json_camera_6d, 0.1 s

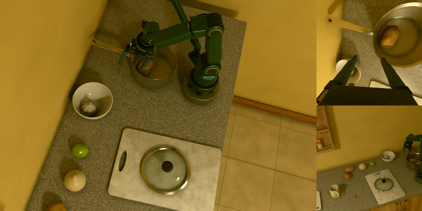R -99 -151 1498, -35 40 85, 93 24 27, 73. Camera 1422, 10 -43 -90
{"arm": {"position": [-0.099, -0.151, 1.498], "rotation": [0.091, -0.886, 0.455, 0.933, 0.236, 0.272], "gripper": 0.073}}

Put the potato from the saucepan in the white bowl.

{"arm": {"position": [-0.057, -0.185, 1.525], "rotation": [0.260, -0.857, 0.444, 0.915, 0.365, 0.170], "gripper": 0.073}}
